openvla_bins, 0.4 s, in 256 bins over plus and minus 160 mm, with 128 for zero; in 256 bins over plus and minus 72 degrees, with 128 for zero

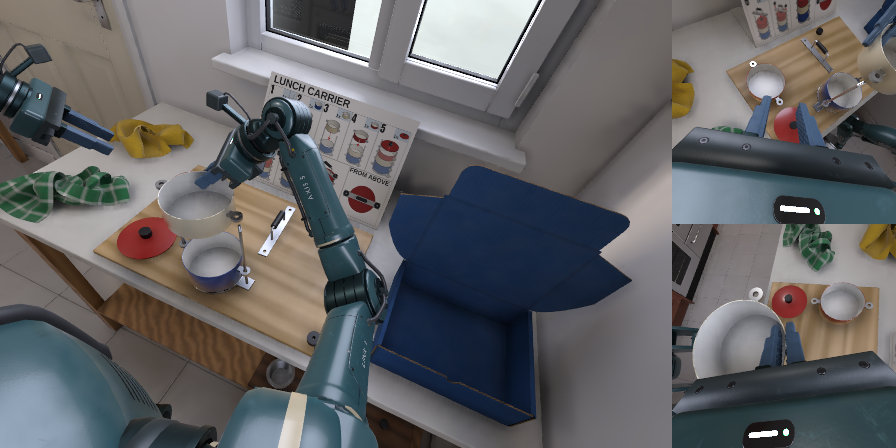R -243 -83 581, -81 37 46, 4 -74 67, 8. L -443 -159 600, 54 32 78, 39 73 -56, 36. Base. Camera 1387, 14 -65 -74

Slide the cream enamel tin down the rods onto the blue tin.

128 132 133 128 128 128 0 128 128 128 128 128 128 83 128 128 128
